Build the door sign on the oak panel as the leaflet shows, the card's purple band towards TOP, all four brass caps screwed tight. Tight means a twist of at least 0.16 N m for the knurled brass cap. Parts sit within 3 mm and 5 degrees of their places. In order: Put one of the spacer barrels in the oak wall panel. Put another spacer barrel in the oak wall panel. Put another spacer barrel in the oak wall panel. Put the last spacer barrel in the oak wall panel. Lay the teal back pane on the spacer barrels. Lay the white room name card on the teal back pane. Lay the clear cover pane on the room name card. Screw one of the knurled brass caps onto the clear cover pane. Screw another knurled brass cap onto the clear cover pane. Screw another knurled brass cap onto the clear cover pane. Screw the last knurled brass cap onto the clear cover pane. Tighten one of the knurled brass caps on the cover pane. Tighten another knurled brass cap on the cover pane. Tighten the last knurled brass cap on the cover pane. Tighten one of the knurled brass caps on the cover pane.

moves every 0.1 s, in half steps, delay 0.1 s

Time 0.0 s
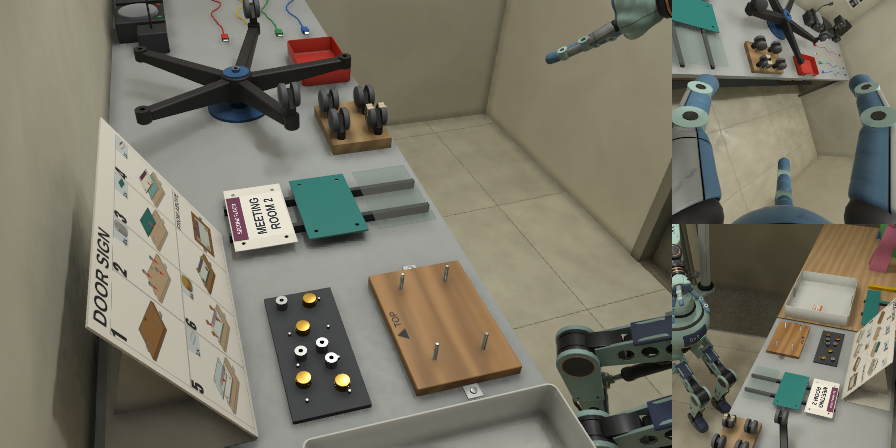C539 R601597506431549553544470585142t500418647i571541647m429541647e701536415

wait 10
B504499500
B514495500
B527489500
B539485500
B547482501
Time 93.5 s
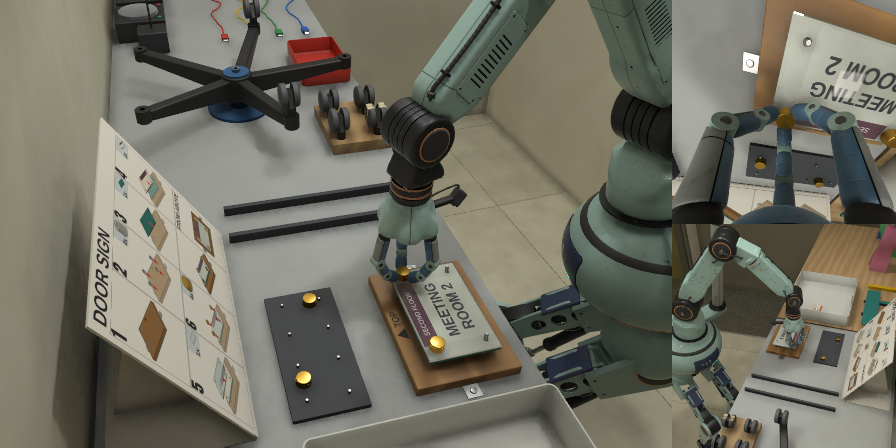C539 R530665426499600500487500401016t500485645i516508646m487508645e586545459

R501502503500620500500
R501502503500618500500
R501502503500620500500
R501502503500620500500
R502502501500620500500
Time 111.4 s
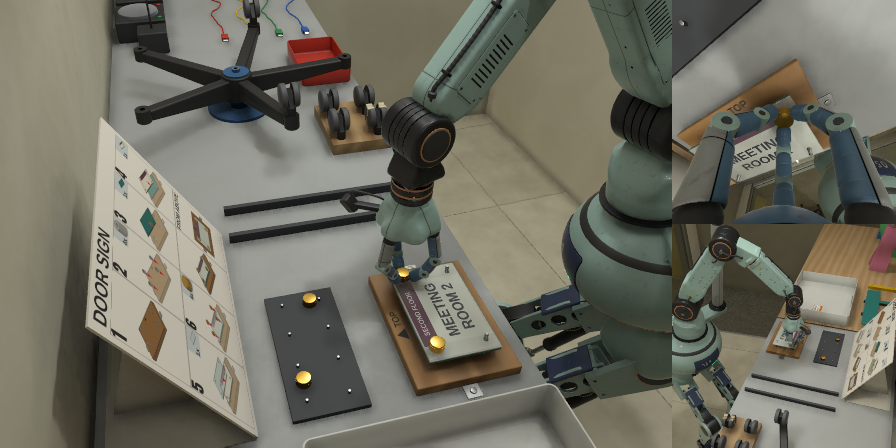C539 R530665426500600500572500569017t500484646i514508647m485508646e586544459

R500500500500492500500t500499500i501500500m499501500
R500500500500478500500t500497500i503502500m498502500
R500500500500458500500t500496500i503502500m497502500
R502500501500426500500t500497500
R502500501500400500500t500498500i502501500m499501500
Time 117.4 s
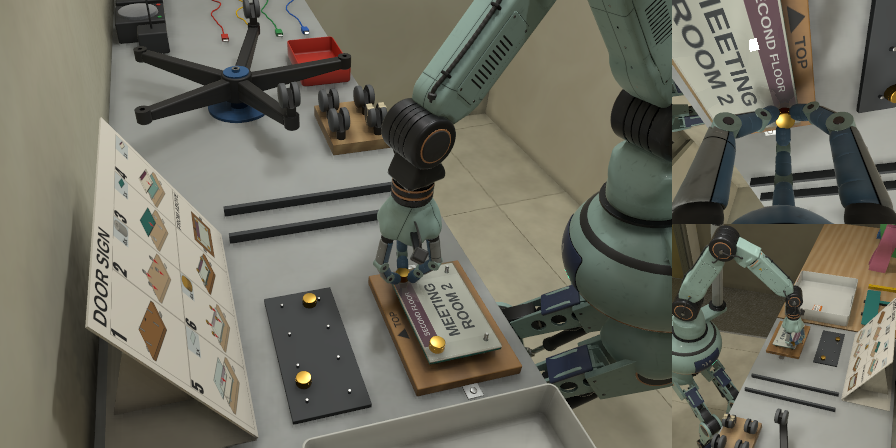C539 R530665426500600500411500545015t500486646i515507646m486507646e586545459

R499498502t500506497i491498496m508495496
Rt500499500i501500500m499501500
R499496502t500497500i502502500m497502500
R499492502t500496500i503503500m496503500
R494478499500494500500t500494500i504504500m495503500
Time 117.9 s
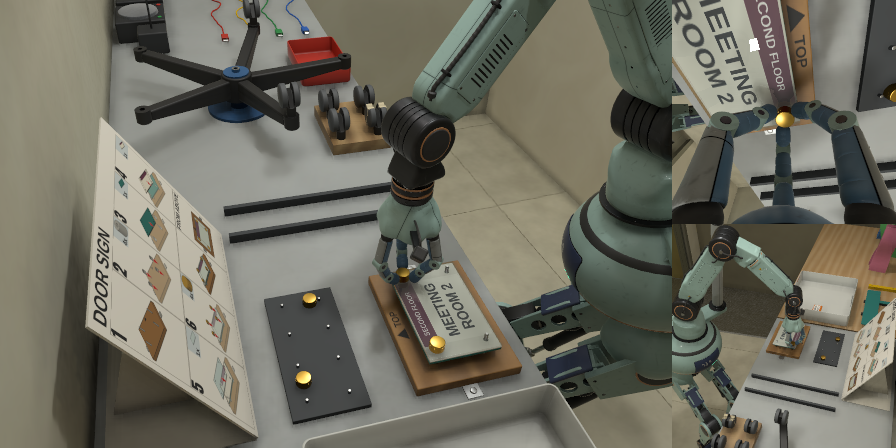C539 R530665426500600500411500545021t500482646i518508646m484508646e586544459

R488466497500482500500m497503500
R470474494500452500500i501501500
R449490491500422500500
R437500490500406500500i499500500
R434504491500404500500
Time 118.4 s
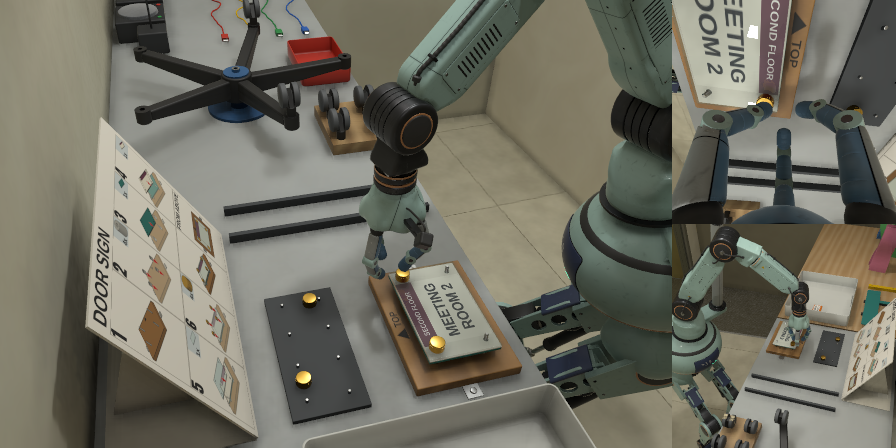C539 R522659425500600500400500503030t500477647i520511646m480511646e585545459

R432508490500406500500
R432512490498406499500
R439512491498404499500
R447512490499406502500
R449514491499406502500
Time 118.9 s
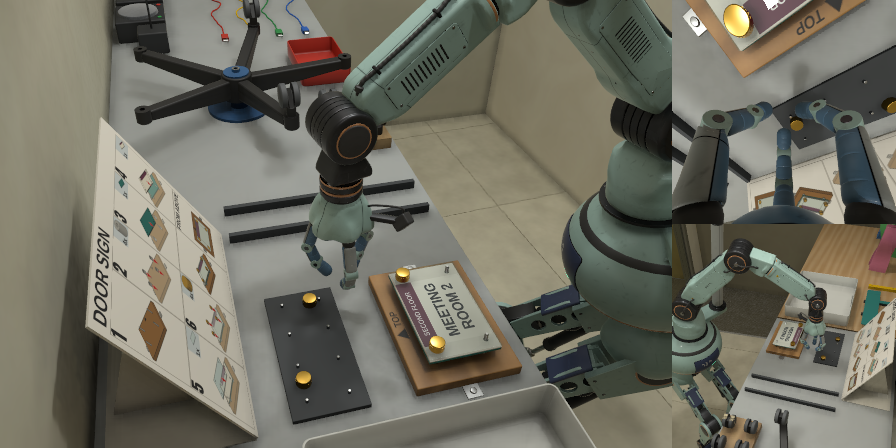C539 R504662422501600500436501423030t500477647i520511646m480511646e573556455

R449514493499408502500
R457512494499428502500
R469510495499448502500
R485506496499472502500
R494502498
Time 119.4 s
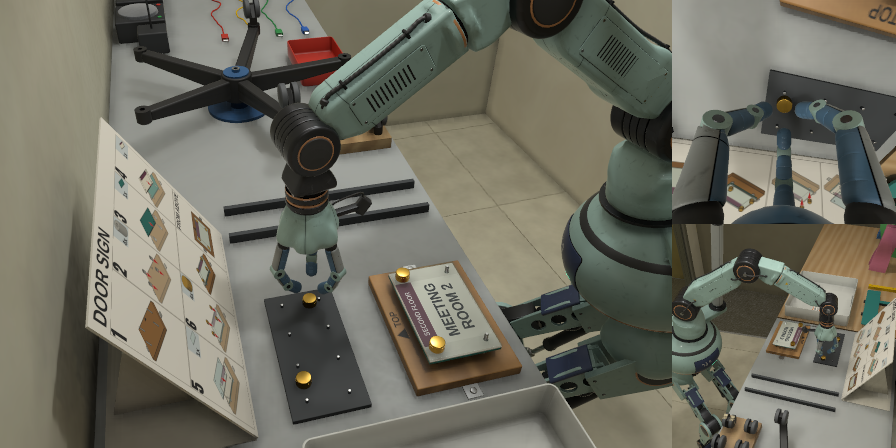C539 R493665421500600500497500400030t500477647i520511646m480511646e566565452

hold
hold
R502518501
R500536500
R500542500
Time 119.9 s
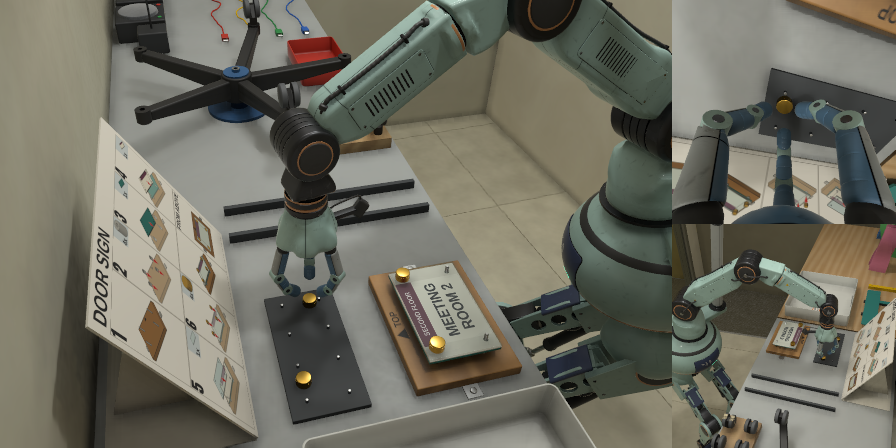C539 R493668421500600500499500400030t500477647i520511646m480511646e565566452

R500536500
R500520500
hold
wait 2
Rt500505500i496498500m503498500
hold
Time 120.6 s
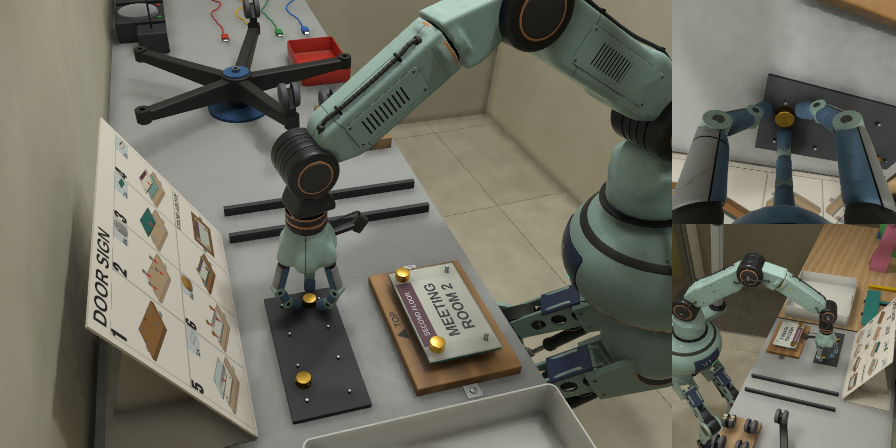C539 R493674421500600500499500400030t500477647i520511646m480511646e563569451

Rt500505500i496498500m503498500
Rt500505500i496498500m504498500
hold
Rt500501499i498499499m501500499
Rt500504498i494496497m504497498
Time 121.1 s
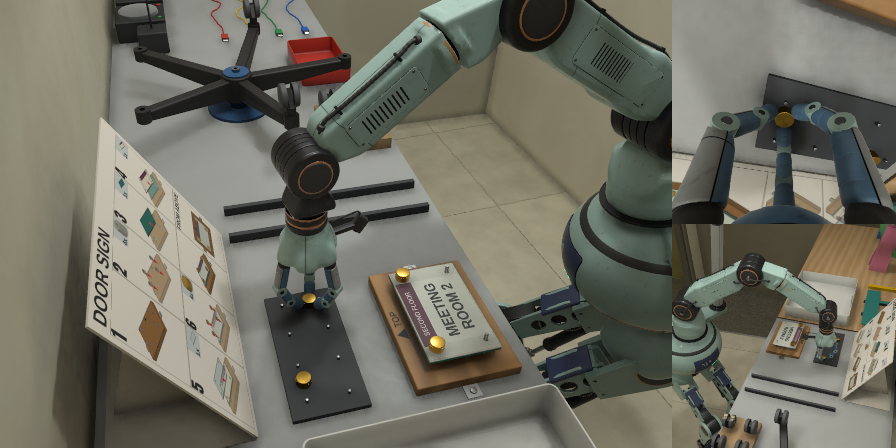C539 R493674421500600500499500400020t500483647i516509647m484509647e563569451

Rt500507496i490494494m508495495
R500486500t500508496i490493494m510494495
R499458502i491494495m509495495
R510436502500490500500t500506497i493495496m507497497
R524428504500474500500
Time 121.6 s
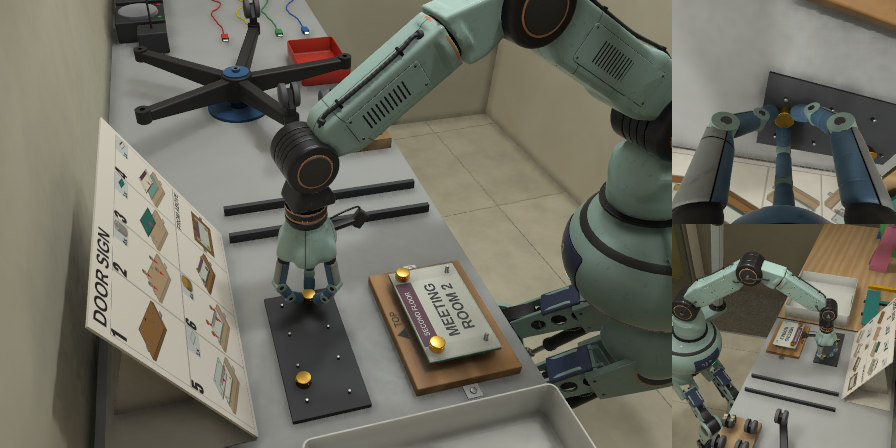C539 R493670421500600500499500400017t500484646i514509646m485508645e564567451

R546442509500452500500
R569470512500428500500i492495496
R585488515501414498500
R589494516501412498500t500507497i491494495m508496496
R586496517501412498500t500508496i489493494m510495495
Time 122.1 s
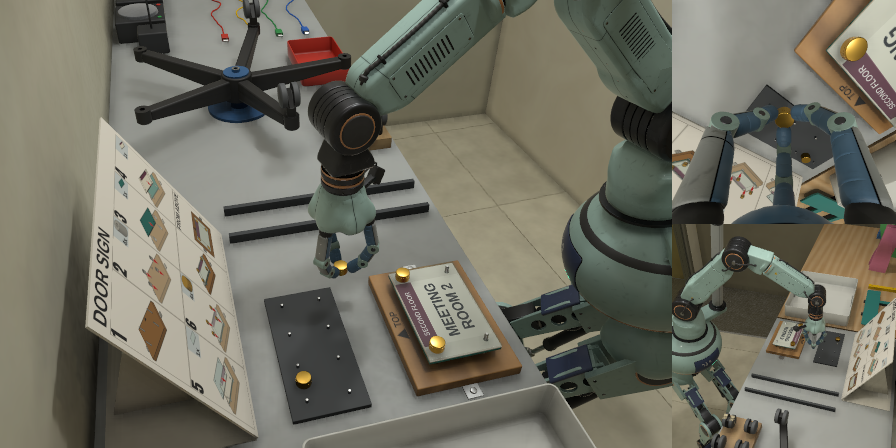C539 R508658423499600500549500413017t500484646i515509646m485508645e577552456

R586496517501412498500
R584498517501412498500
R582498516499412497500
R579498514499412497500t500508497
R581498515500412500500
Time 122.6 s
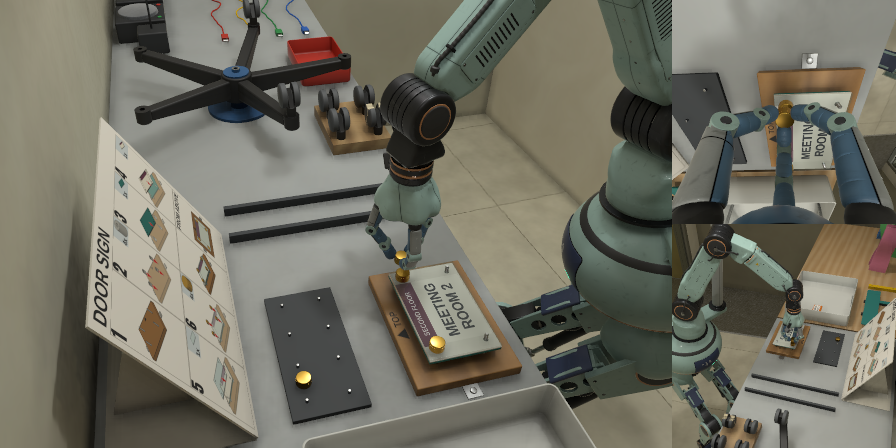C539 R531657428500600500598500478017t500484645i515509646m485508645e591541462

R572500514500422500500
R554500510501442498500
R533500505501464498500
R513500501499486497500
R504500502t500505497i493495496m506497497
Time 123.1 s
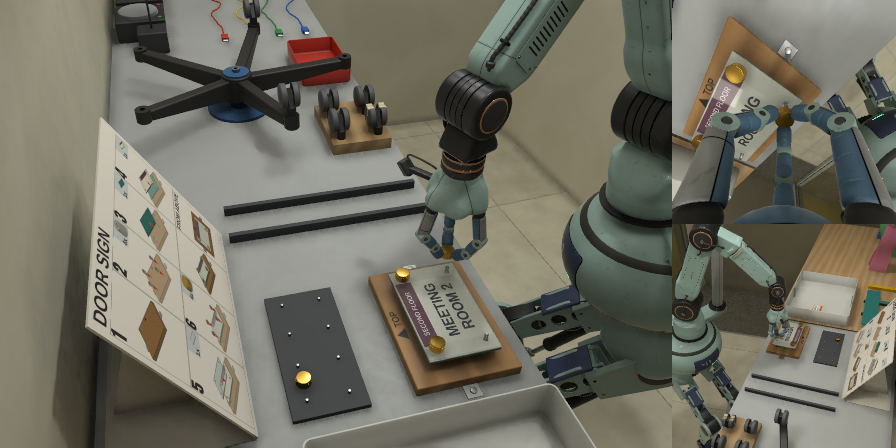C539 R548657431499600500592501539017t500484646i515509646m485508645e602535466

hold
Rt500505498
R498508499
R498522499
R500530500
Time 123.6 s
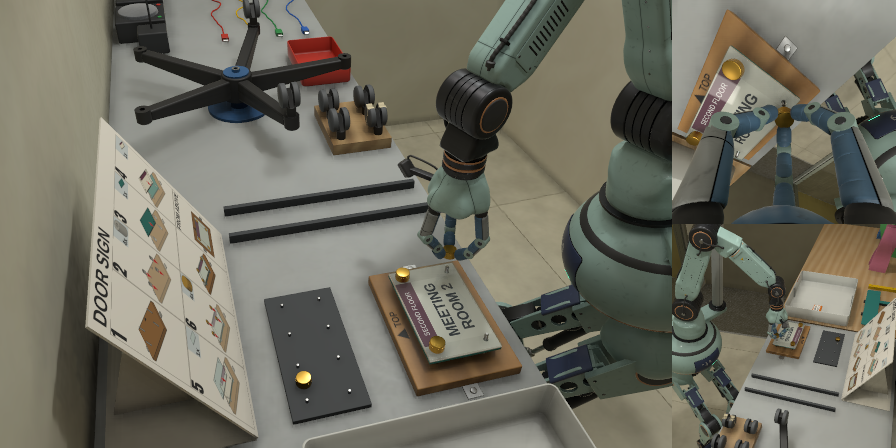C539 R548657431500600500592500540018t500484646i515508646m485508645e601536466

R500524500
R500516500
R500514500
R500512500
hold
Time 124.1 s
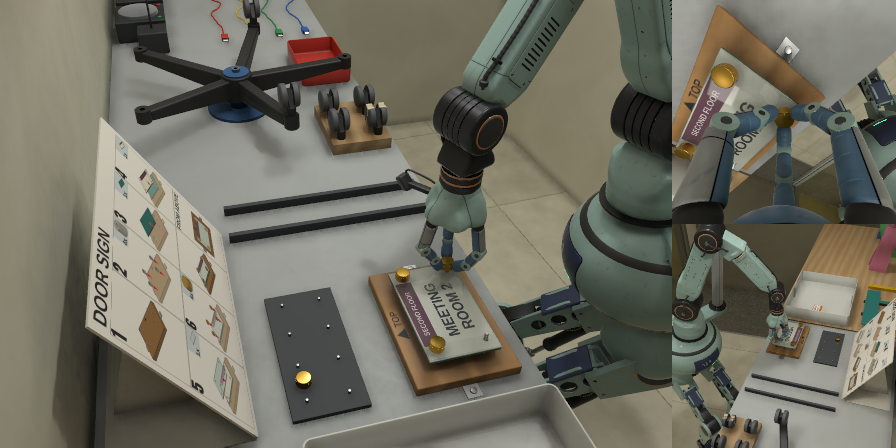C539 R548664431500600500592500540018t500484646i515508646m485509645e597537464

hold
R500502500502528501500t500507497i491495496m510495496
R500502500502558501500t500505498i493496497m508496497
R500500500500582500500i492497497m508495497
R499500502500600500500t500506497i490496496m508493496
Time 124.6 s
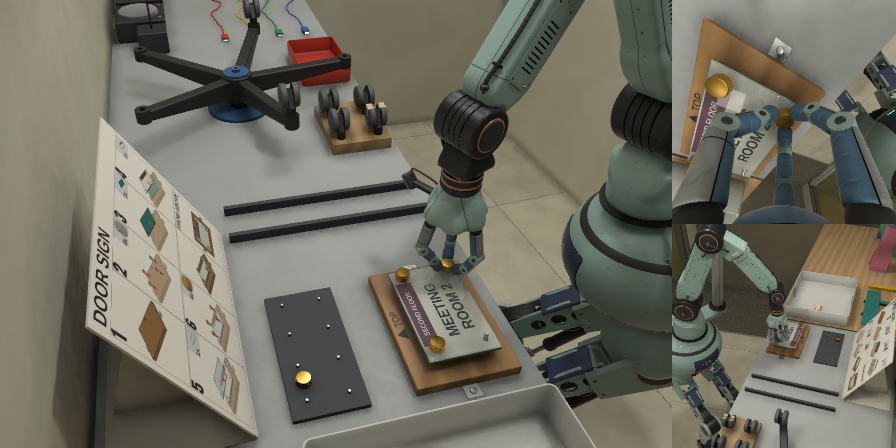C539 R548664431500600500598500520017t500484646i515508645m485510646e597538464

R499502502500608500500t500508496i489496495m509492495
R500502500500610500500i488495495m510492494
R500500500502610501500
R498500499502608501500
R498502499500608500500
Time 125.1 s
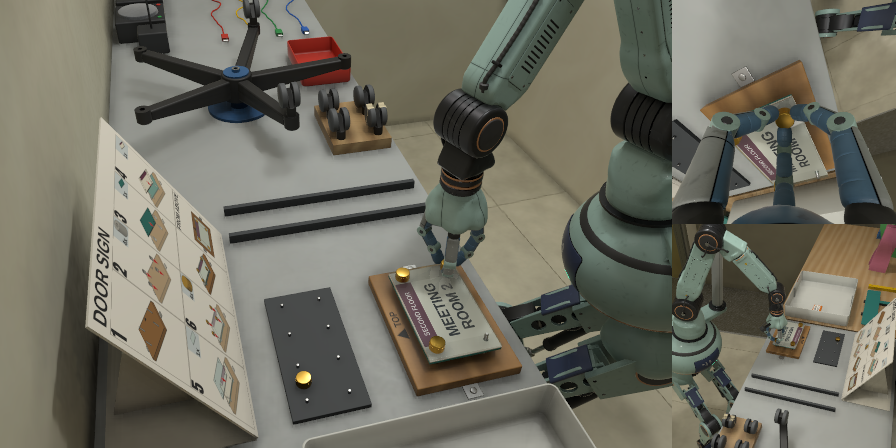C539 R548664431500600500570500429017t500485646i515508646m485509646e597538464

R497502501500608500500
R497500501502610501500
R498500499502610501500
R498502499499610502500i487496494
R499502502499612502500
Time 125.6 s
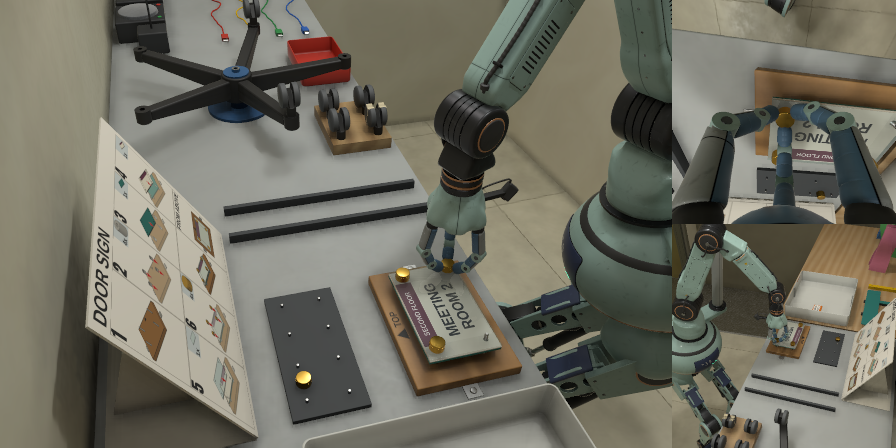C539 R548664431500600500476500403017t500485646i515508646m486509645e597538464

R499500502500610500500
R497500501500608500500
R497500501502610501500
R500500500502610501500
R500500500500608500500m508493495
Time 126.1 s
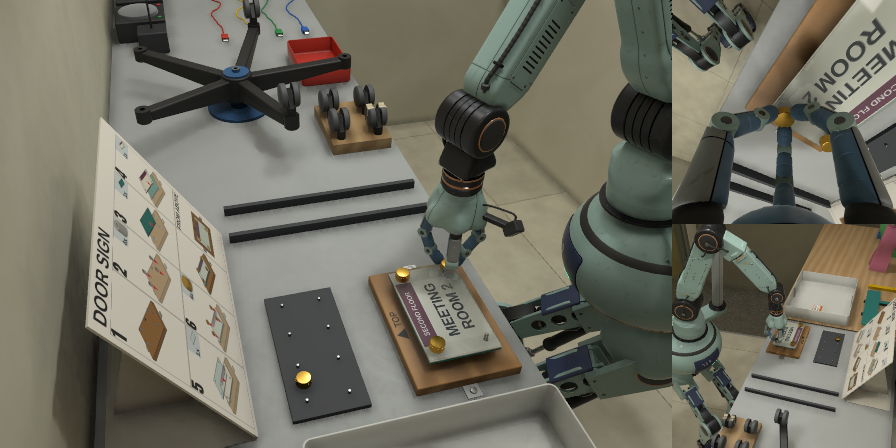C539 R548664431500600500404500473017t500484646i515508646m486509645e597538464

R499500502500608500500
R497500501500610500500
R499500502502610501500
R499500502502610501500
R500500500500608500500
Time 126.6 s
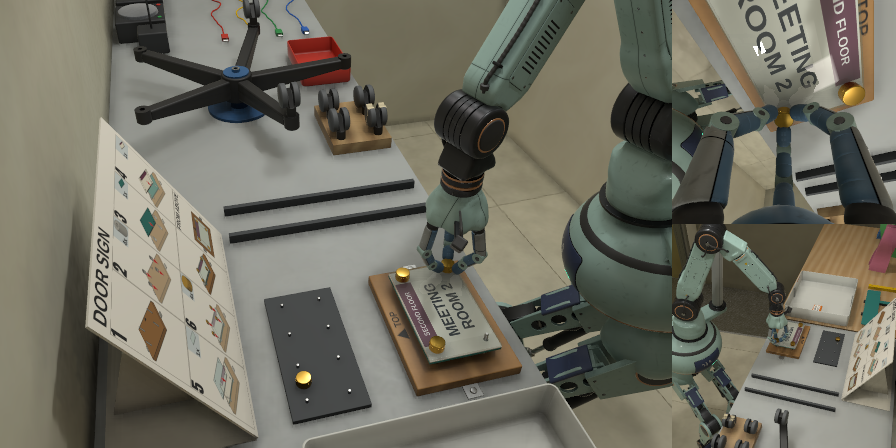C539 R548664431500600500428500569017t500484646i514508646m485508645e597538464

R499500502500608500500
R499500502502610501500
R500500500502608501500
R500500500500604500500
R500500500500592500500
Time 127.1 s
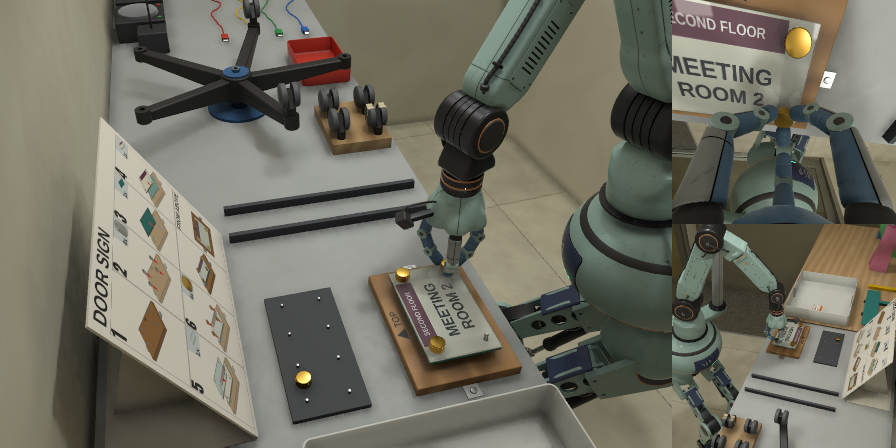C539 R548664431500600500521500598017t500484646i514508646m485508645e597538464

R500500500502570501500
R500500500502538501500
R500500500500514500500t500507497i491497496m509495496
Rt500505498i493498497m507496497
hold
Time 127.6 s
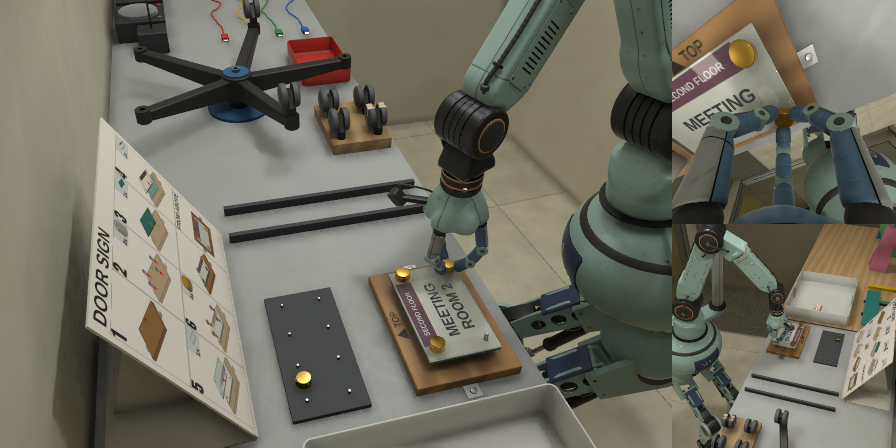C539 R548664431500600500568500573017t500484646i513508646m484508646e597538464

Rt500504499i494499498m505496498
R500500500500498500500t500502499i498499499m502499499
R500500500500492500500t500499500i501500500m499500500
R500500500500478500500t500497500i503501500m497501500
R500500500500458500500m498501500
R500500500500428500500
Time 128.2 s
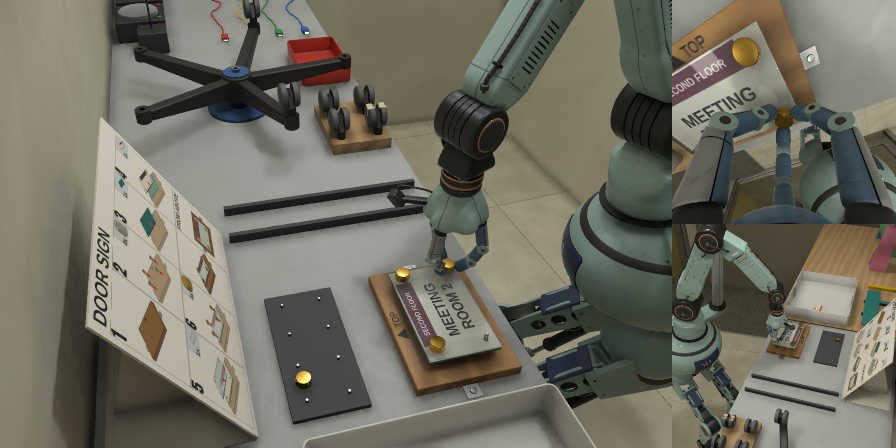C539 R548664431500600500562500578021t500482646i515509646m483509646e597538464

R502500501498404499500t500498500i502501500m500501500
R502500501498392499500t500498500
R500500500500392500500t500498500m500501500
R500500500500392500500i501501500
R500500500500388500500
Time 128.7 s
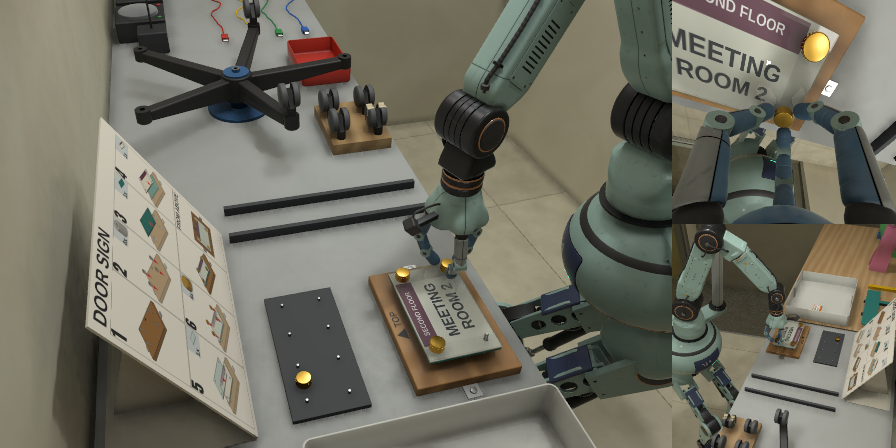C539 R548664431500600500480500598026t500479646i518510646m482510646e597538464

R499500502498388499500m499500500
R499500502498388499500
R498500499500390500500
R500500500500392500500
R500500500500390500500
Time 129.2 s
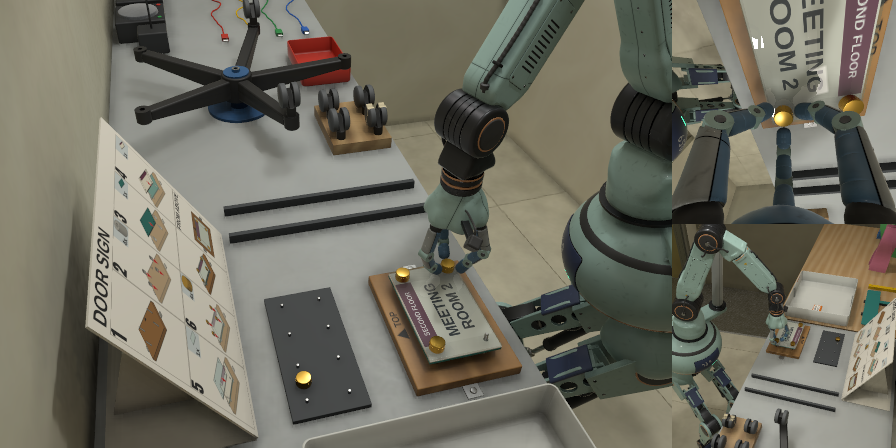C539 R548664431500600500405500532027t500478646i518511646m481511646e597538464

R500500500500390500500
R498500499500390500500
R498500499501392498500
R500500500501390498500
R501502498500390500500
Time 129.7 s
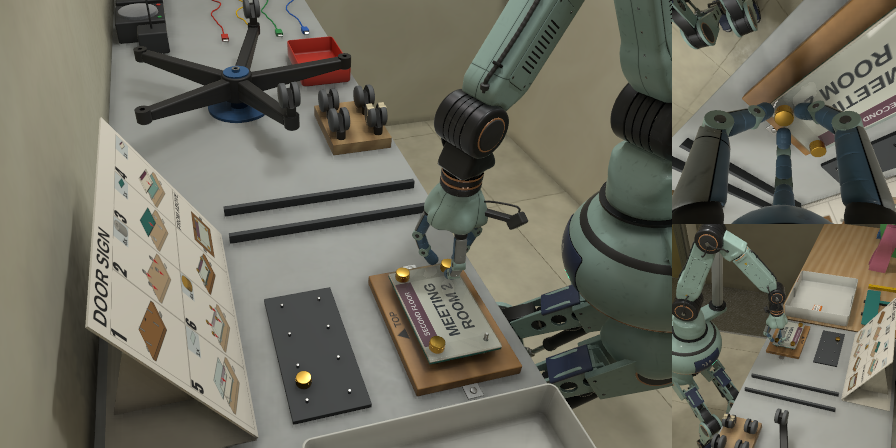C539 R548664431500600500425500434027t500478646i518511646m481511646e597538464

R501500498498390499500
R500500500498390499500
R500500500500390500500
R500500500500390500500
R500500500500390500500
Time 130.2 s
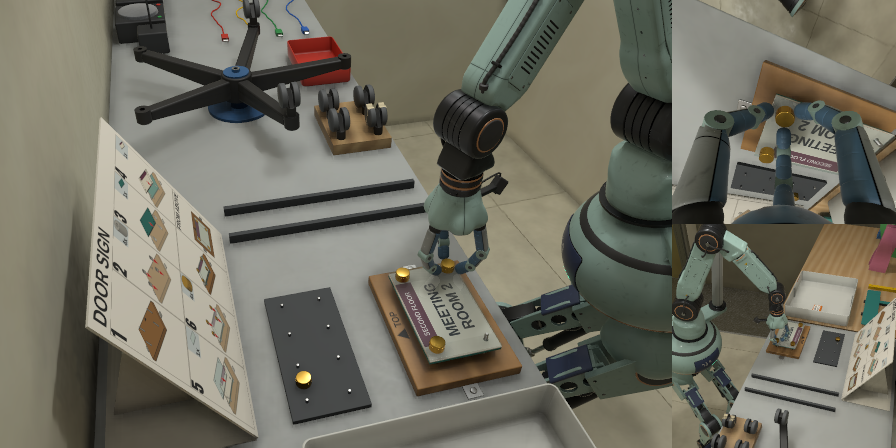C539 R548664431500600500520500402027t500478646i518511646m481511646e597538464

R500500500500392500500
R501500498500390500500
R500500500500388500500
R502500501500390500500
R502500501498394499500
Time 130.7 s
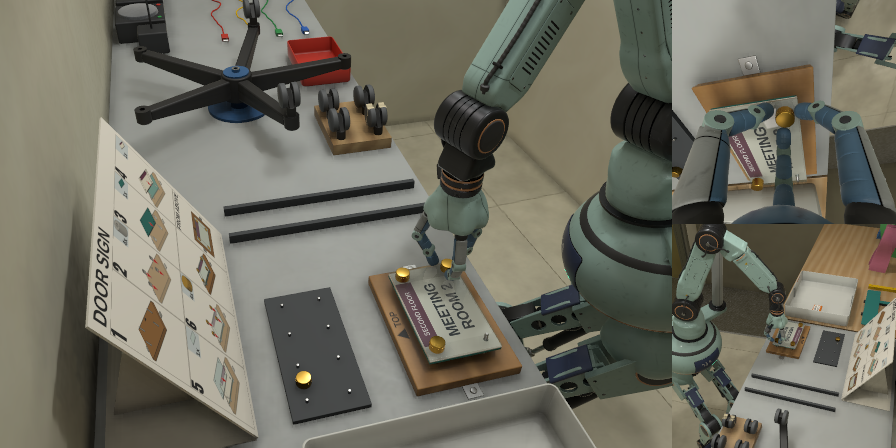C539 R548664431500600500595500468027t500478646i518511646m481511646e597538464

R500500500498410499500
R500500500500430500500
R500500500500462500500
R500500500500486500500
hold
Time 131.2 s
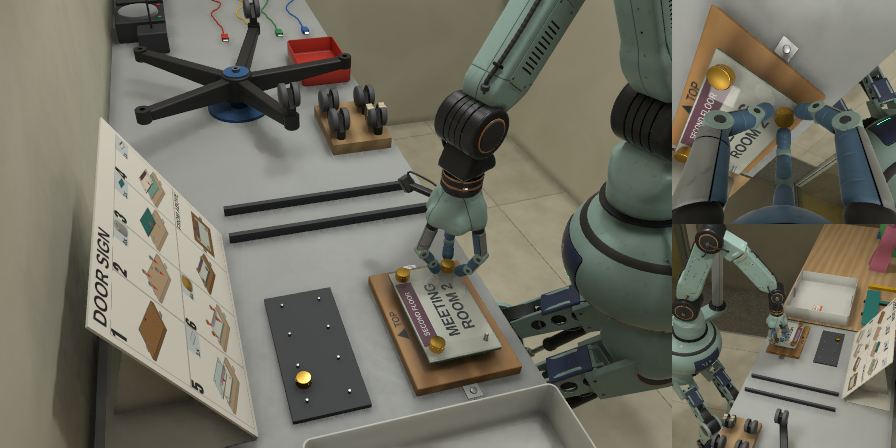C539 R548664431500600500592500539027t500478646i518511646m481511646e597538464

hold
Rt500504500i497498500m504498500
R500500500500502500500
R500500500500506500500t500504500
R500500500500512500500t500504500i497498500m504498500
R500500500500528500500t500504500i497498500m500501500
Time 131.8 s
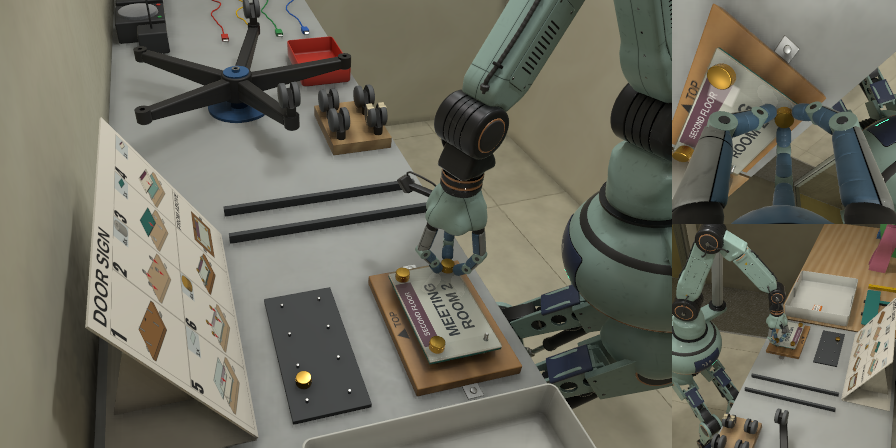C539 R548664431500600500592500539021t500482646i516510646m484509646e597538464

R500500500500550500500t500501500i499500500m501499500
R500500500500582500500t500504498i495497497m506496497
R500502500500604500500t500507496i490495495m510493495
R500500500502616501500i490496495
R500500500502616501500t500508496i489496495m510493494
